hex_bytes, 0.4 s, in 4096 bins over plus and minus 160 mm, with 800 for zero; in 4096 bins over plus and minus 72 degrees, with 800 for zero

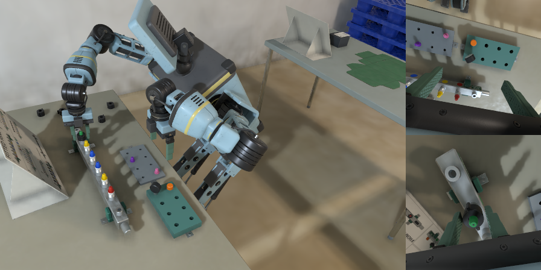R -432 897 1128, 1 100 0, 95 -1 32, 42. L -83 737 899, 0 100 0, 52 -1 -85, 110. Base. Camera 994, 5 60 80, 100 -8 0

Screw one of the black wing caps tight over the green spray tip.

8008008007FF8053C079D800800800800800800000800800800
